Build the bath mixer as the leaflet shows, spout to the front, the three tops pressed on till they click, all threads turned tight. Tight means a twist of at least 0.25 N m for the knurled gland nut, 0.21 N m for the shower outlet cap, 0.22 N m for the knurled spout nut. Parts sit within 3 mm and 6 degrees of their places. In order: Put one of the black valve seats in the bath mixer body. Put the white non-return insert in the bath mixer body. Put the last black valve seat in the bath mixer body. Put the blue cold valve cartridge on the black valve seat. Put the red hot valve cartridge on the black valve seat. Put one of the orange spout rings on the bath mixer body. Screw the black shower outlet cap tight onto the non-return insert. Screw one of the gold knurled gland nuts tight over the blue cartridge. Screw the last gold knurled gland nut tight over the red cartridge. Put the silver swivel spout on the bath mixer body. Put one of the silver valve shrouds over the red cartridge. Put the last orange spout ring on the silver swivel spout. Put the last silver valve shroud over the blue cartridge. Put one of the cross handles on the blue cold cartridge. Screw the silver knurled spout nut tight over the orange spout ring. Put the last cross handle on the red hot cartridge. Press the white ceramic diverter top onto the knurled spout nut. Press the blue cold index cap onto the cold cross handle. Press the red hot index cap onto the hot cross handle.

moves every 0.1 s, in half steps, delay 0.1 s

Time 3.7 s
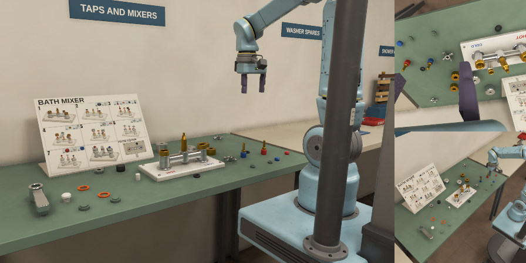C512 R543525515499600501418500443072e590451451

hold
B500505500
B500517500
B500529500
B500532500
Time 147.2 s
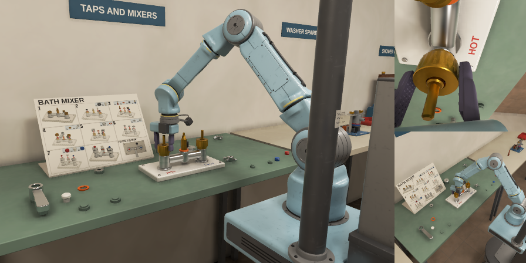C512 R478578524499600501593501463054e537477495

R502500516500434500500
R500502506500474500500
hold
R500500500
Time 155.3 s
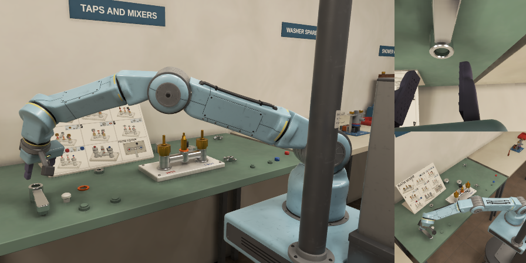C512 R387578455462590523449500414052e486517439

R484514518500502500500
R471528532
R472548534500502500500
R481554521
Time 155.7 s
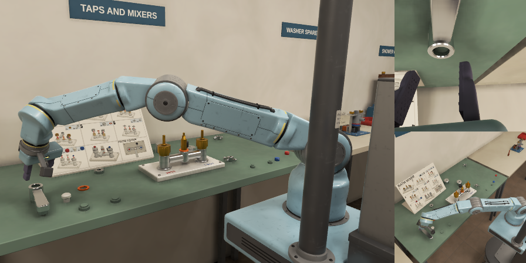C512 R383582459462590523448500415052e483528443

R491550513
R498538507
R502518501
R500508500
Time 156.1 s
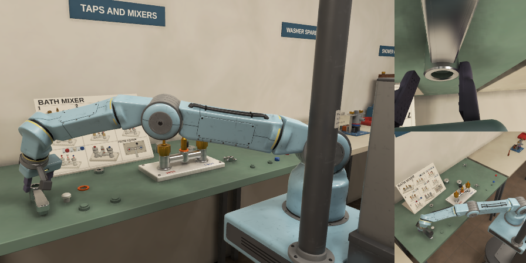C512 R381592461462589523448500415052e481535444

hold
R500500500500502500460
R500498500500502500460
R500500500500500500460
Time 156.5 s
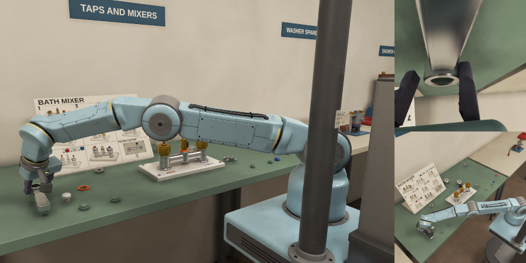C512 R381592462462589523447500415047e481535444

R500500500500500500460
hold
hold
hold
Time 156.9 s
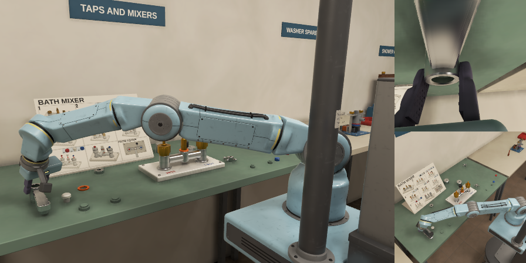C512 R381592462462589524447500415037e481535444

hold
R500480500
R500458500
R500434500
R502426501
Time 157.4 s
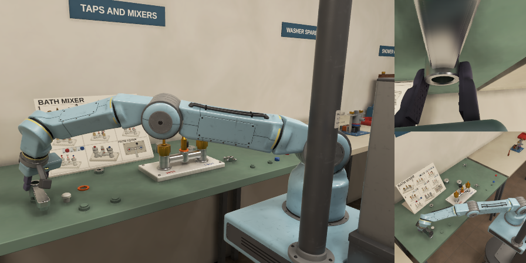C512 R381586461462589523447500415037e482532444

R518434512
R533448523
R542458528500500498500
R555466538
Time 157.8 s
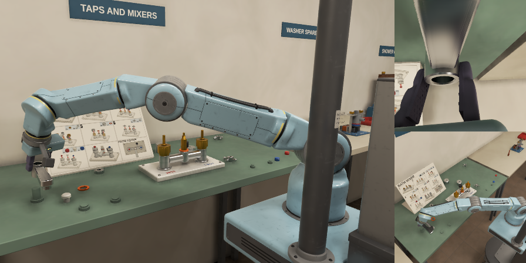C512 R386573465462589524447500415037e487516445

R570468548
R580468556
R583472557
R585474559499500496500
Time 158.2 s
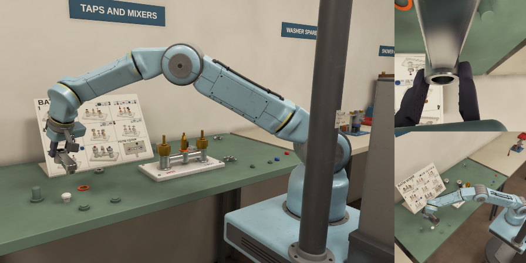C512 R401566475462589524447500415037e498494450

R586474561
R586476561
R586478561
R586478561498500499500
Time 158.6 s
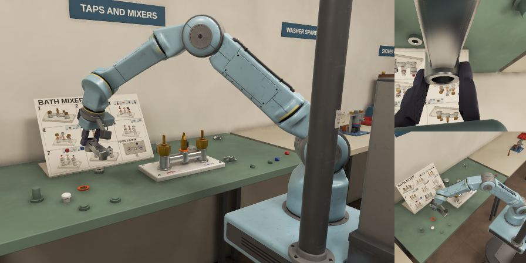C512 R420561488463590523447500415037e511480457

R586480561
R586480561499500496500
R586480561
R586482561
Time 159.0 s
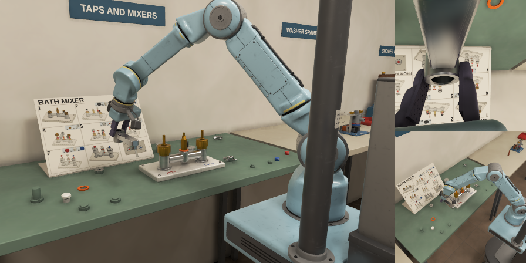C512 R438557502464591523447500415037e525471464

R586484561
R586486561500500498500
R586488561
R588490562498500499500
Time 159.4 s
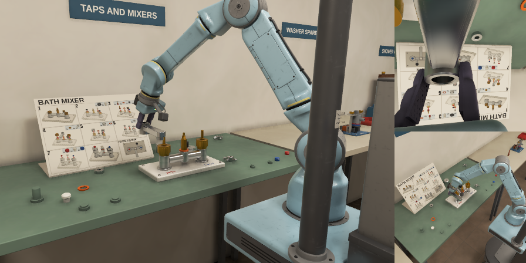C512 R457554515465591523447501415037e538465470

R588492562498500499500
R586498563
R586504561500500498500
R571514550
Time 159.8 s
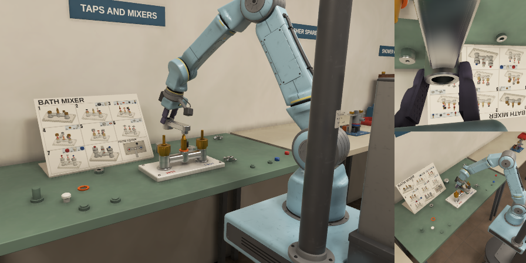C512 R477553528465591522447500415037e549462476

R550524535500500498500
R525522518
R510508508
R502500500
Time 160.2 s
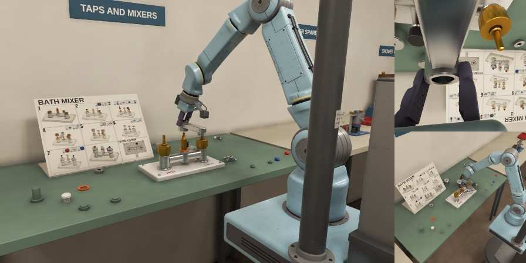C512 R486557535466592522447501415037e552462479

hold
R500500500
R500514500
R498532500
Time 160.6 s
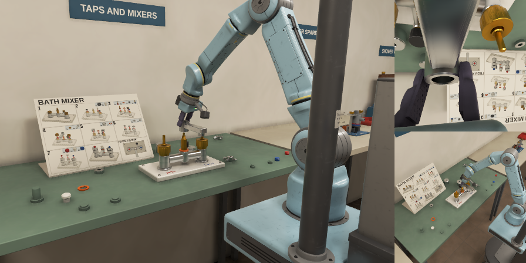C512 R486558535466592522447501415037e552463480

R498546500
R500550500
R500548500
R500546500
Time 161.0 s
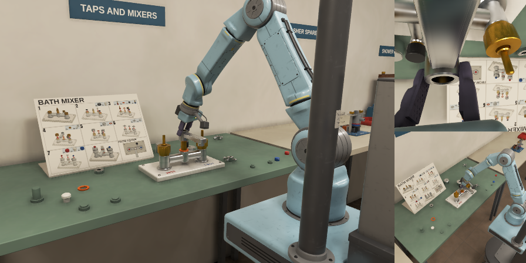C512 R486568535466592522447501415037e548466485

R500538500
R502526500
R502514500
hold
